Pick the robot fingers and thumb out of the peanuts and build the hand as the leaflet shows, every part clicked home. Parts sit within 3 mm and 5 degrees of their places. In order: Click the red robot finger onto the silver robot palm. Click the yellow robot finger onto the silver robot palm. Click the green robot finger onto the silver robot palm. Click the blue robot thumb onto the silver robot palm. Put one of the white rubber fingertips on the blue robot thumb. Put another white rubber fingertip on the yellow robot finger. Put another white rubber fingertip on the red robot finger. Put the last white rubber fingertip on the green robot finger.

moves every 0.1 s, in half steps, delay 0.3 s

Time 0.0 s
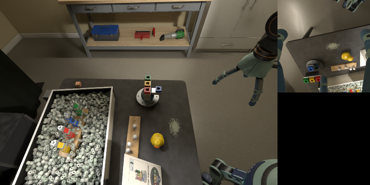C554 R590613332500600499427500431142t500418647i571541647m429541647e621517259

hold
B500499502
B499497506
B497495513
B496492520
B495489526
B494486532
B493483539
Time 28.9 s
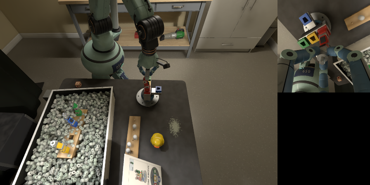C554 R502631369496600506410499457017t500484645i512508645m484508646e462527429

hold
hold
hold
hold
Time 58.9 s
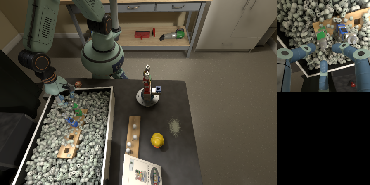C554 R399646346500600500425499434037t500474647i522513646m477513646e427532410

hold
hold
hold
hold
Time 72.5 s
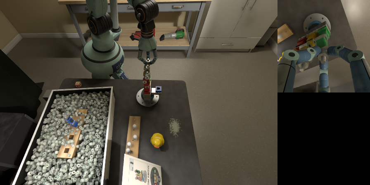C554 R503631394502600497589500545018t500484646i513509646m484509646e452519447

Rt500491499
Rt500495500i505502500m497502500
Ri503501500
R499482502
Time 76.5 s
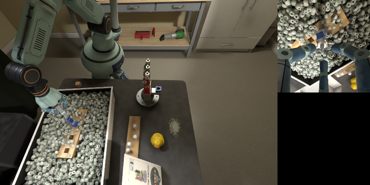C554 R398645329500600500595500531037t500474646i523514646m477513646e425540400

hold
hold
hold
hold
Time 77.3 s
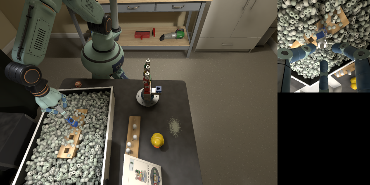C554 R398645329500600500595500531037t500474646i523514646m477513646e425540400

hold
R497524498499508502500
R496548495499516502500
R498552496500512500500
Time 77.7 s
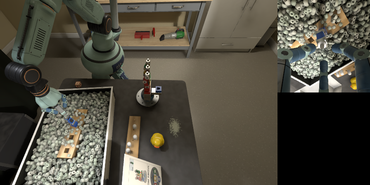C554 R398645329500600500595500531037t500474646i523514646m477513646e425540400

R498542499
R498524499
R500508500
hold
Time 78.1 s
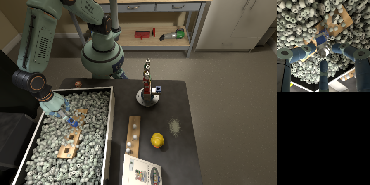C554 R397654329500600500597500524037t500474646i523514646m477513646e424543397

hold
hold
Rt500508500i494496500m506496500
Rt500512500i490494500m510494500
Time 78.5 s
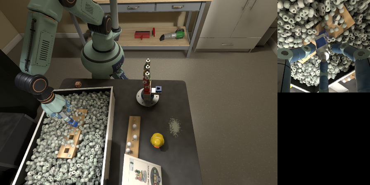C554 R397656329500600500597500524037t500474646i523514646m477513646e423545395

Rt500508500i493495500m507496500
Rt500503499i496497498m504498498
Rt500505497i493496496m507496496
R500500500t500508495i490494494m510494494
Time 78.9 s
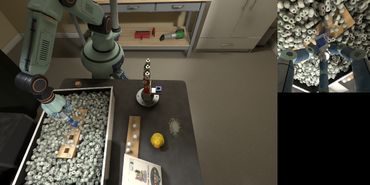C554 R397656329500600500597500524022t500482647i517510647m483510647e423544395

R500496500t500507496i491495495m508495495
R500490500t500505498i494496497m506496497
R500482500
R499472502
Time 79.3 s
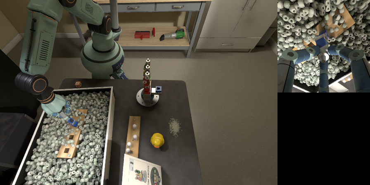C554 R397656329500600500597500524019t500483646i515509646m485509646e423544395

R499462502i494496497
R500452500t500506497i493495496m508495496
R500454500t500508496i491494495m509494495
R500472500m510494495
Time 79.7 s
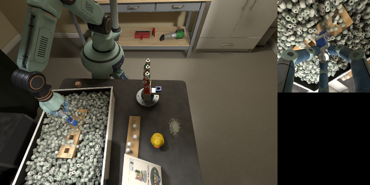C554 R397652329500600500597500524019t500483646i515509646m485509646e424543397

hold
Ri491494495
hold
hold
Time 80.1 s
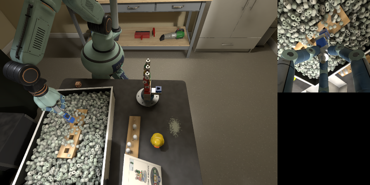C554 R397644329500600500597500524019t500483646i515509645m485509646e424540400

R500498500
hold
hold
hold
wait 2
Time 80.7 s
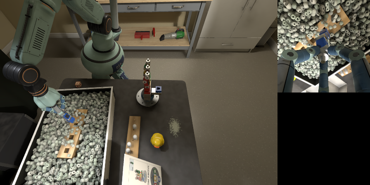C554 R397644329500600500597500524019t500483646i515509645m485509646e424540400

Rm510493494
hold
hold
hold
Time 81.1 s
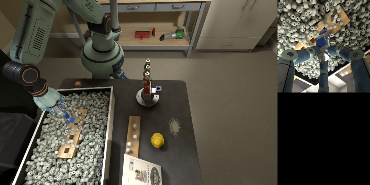C554 R397644329500600500597500524019t500483646i515509645m485509646e424540400

hold
hold
hold
hold
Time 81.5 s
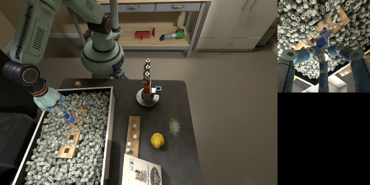C554 R397644329500600500597500524019t500483646i515509645m485508645e424540400

hold
hold
hold
hold
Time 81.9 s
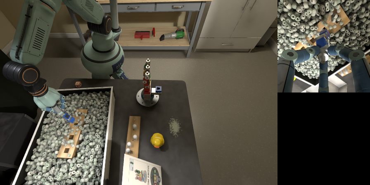C554 R397644329500600500597500524019t500483646i515509645m485508645e424540400

hold
hold
Rt500508496i492494496
hold
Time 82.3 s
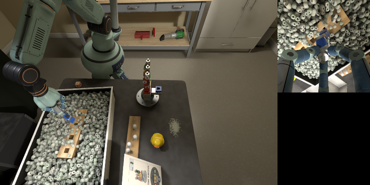C554 R397644329500600500597500524019t500483646i515509645m485508645e424540400

hold
hold
hold
hold
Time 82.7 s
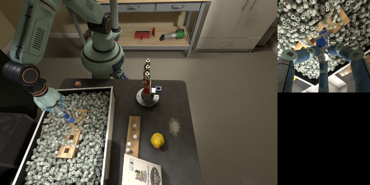C554 R397644329500600500597500524019t500483645i515509645m485508645e424540400

hold
hold
hold
hold
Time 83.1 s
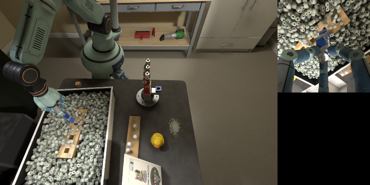C554 R397644329500600500597500524019t500483645i515509645m485508645e424540400

hold
R517480503500514500500
R534462506500528500500
R546458509500534500500i492493496m509492495
R553466509500536500500
R558472509502536501500
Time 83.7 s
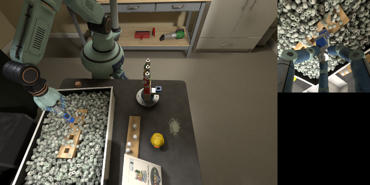C554 R400641329500600500599500517019t500483645i515509645m485508645e427538402

R560476509502536501500
R560478509501536498500
R560480509501538498500
R562482510500538500500
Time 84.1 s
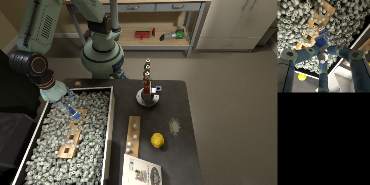C554 R410635331499600500600501493019t500483646i515508645m484508646e431535406

R562482510500536500500
R562482510501536498500
R562484510501538498500
R564486511500538500500
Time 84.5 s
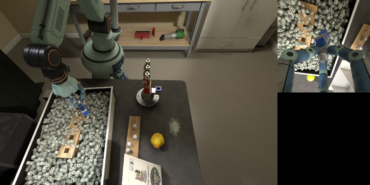C554 R423631333499600501594501465019t500482646i515508645m484508646e437532410

R564484511502536501500
R564484511503536499500
R562488510501536498500
R561488512500536500500
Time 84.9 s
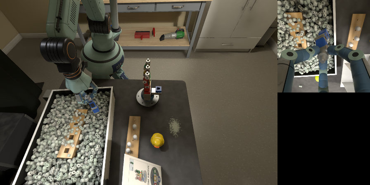C554 R437627335499600501580502440019t500482646i515508645m484508646e442530414

R563488513500538500500
R563490513500538500500
R563490513500536500500
R562490514501536498500
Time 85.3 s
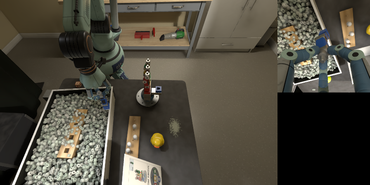C554 R450624338498600503561503421019t500482646i515508645m484508646e447529417

R563490515501536498500
R563492515500536500500
R562492517500538500500
R562494517502538501500
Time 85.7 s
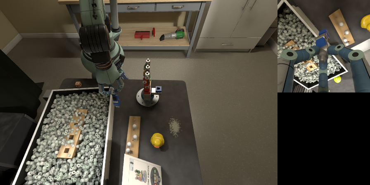C554 R464622341499600503536503407019t500482646i515508645m484508646e451529419

R564494518502536501500
R561496519500536500500
R560496520500538500500t499509496i494493496
R561496523500538500500
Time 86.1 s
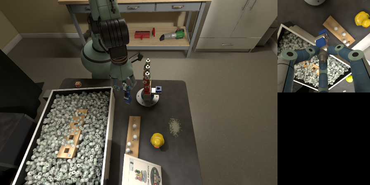C554 R478621344498600504508504400019t500482646i515508645m484508646e455529420

R563498524500536500500
R560500525500536500500
R559500527502538501500
R557502530502538501500
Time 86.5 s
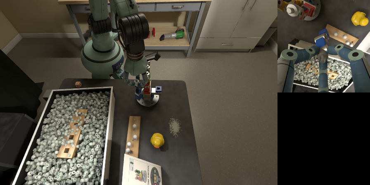C554 R492620349498600504480504402019t500482646i515508645m484508646e459530421

R556504532500536500500
R554506535500536500500
R551510539502536501500
R548512541502538501500
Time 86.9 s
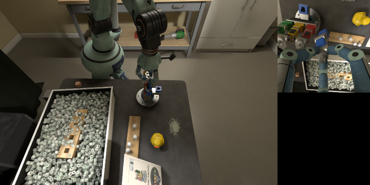C554 R504620355498600505453503412019t500482646i515508645m485508646e463531422

R543514545500536500500
R535520550500536500500
R527526552502536501500
R515532552502534501500
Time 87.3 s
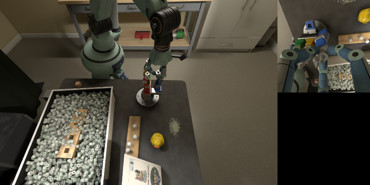C554 R516623363498600506431503428019t500482646i515508645m485508646e467531425

R505536545500530500500
R496536533500518500500
R493532519
R494518506
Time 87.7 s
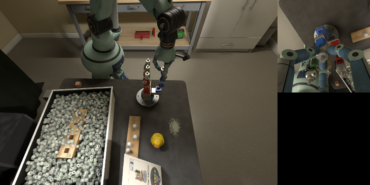C554 R522628374498600506414502449019t500482646i515508645m485508646e469530428

R497506501
hold
hold
hold
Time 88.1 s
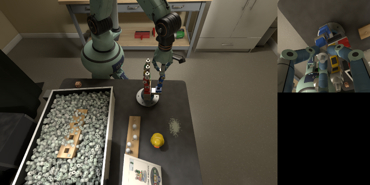C554 R521635379499600506410501456019t500482646i515508645m485508646e469530430

hold
hold
hold
R498504499
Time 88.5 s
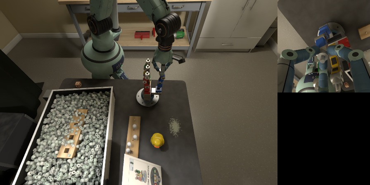C554 R521635379499600506410502456019t500482646i515508645m485508646e469530430

R496508500
R496510500
R497510501
R499508502
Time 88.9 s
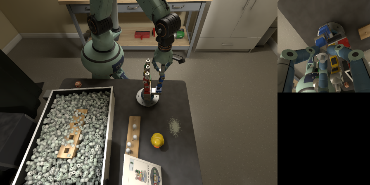C554 R521636379499600506410502456019t500482646i515508645m485508646e469530429

R499508502
R499508502
R499508502
R500506500t499510495i494495496m510493494
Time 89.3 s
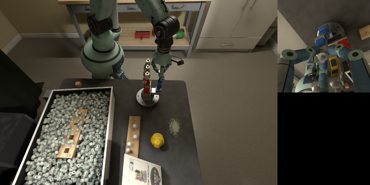C554 R520638379499600506410502456019t500482646i515508645m485508646e469530429

hold
hold
hold
R500506500
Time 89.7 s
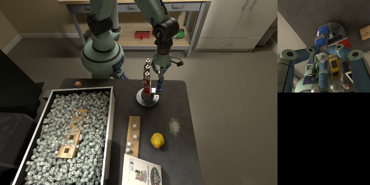C554 R520640379499600506410502456019t500483646i515508645m485508645e470531428

R500512500t499515492i485490491m516488489
R500514500t499521488i477485484m524483482
R500514500t499522487m524483481
R500514500t499522487m525484481
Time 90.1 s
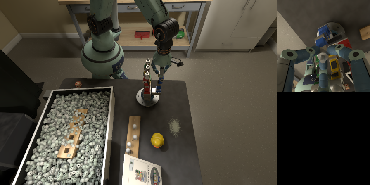C554 R520640379499600506410502456019t500483645i515508645m485508645e470531428

R500516500t499522488
R500520500t499521488
R501524498i476486482m527487481
hold
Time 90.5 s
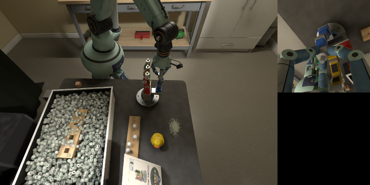C554 R520643379498600507410502456017t500483645i513508645m484507645e471532427

hold
hold
R499510497
R499500497
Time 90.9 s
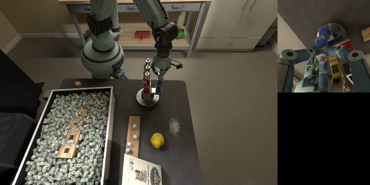C554 R520643379499600507410502456017t500484645i512508644m484508645e471532427

R499494497
R499492497
R499492497
R499492497
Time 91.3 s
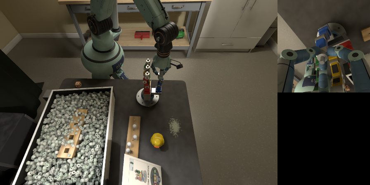C554 R520643379498600507410502456017t500484645i512508644m484508645e471532427

hold
hold
hold
hold
hold
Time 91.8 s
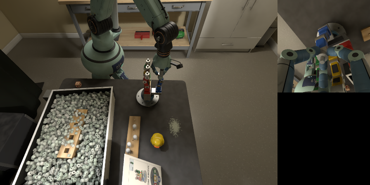C554 R520643379498600507410502456017t500484645i513508644m484508645e471532427

hold
hold
hold
hold
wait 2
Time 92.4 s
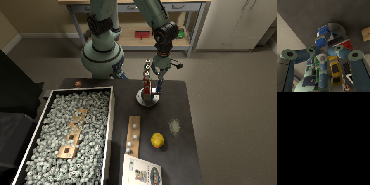C554 R520643379498600507410502456017t500484645i513508644m484508645e471532427

Rt500520489m526485482
hold
hold
R499492497
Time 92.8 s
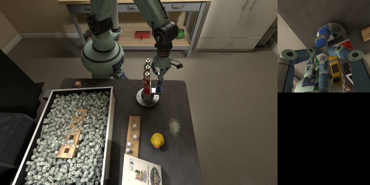C554 R520643379498600507410502456017t500484645i513508644m484508645e471532427

hold
hold
hold
hold
hold
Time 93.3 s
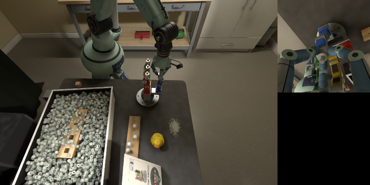C554 R520643379498600507410502456017t500483645i513508644m484508645e471532427

hold
hold
hold
hold
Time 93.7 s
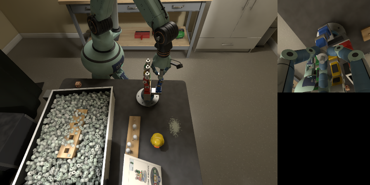C554 R520643379498600507410502456017t500483645i513508644m484508645e471532427

hold
hold
hold
hold
hold
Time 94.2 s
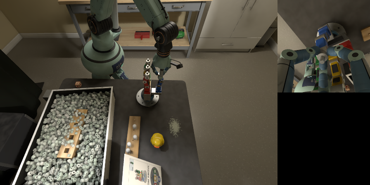C554 R520643379498600507410502456017t500483645i513508644m484508645e471532427

hold
hold
hold
hold
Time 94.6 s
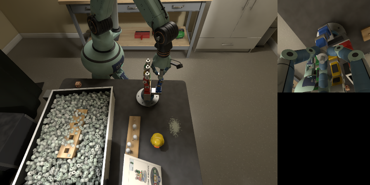C554 R520643379498600507410502456017t500483645i513508644m484508645e471532427

hold
Rt500514493i484490490m517489489
Rt500503499i496497498m504497498
Rt500499500i501501500m499501500
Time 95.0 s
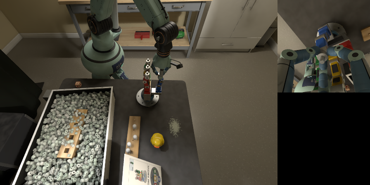C554 R520643379498600507410502456017t500483645i513508644m484508645e471532427

Rt500497500i503502500m497502500
Rt500495500i505503500m496504500
Rt500493500i507504501m495504500
Rm496503501
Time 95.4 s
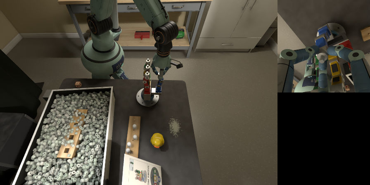C554 R520642379499600506410502456021t500481646i514509645m482508646e471532427

Rt500497501i504502501m498502501
R500492500i503501501
R501468498
R503450488500496500500
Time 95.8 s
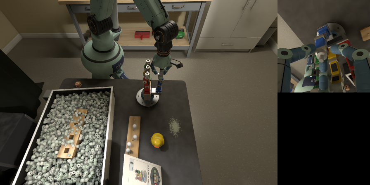C554 R520642379499600506410502456034t500474646i520513646m478512646e471531428

R508458456498486499500
R512478423498476499500
R504510409498470499500
R494534407498468499500
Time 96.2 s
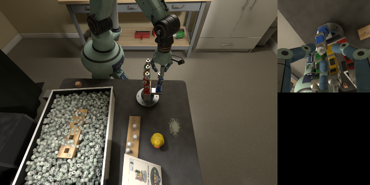C554 R521634375499600506413502452036t500474647i522513646m477513647e469531428

R478550414497468498500
R464558424497468498500
R453562436497468498500
R444564442497468498500
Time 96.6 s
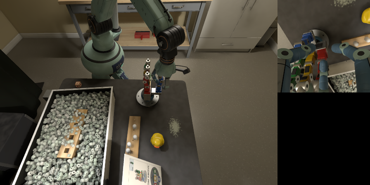C554 R519640355499600505426502433037t500474647i523513646m478513647e474540415

R438566448497468498500
R434566455496468500500
R430566457496468500500
R432564458496470500500
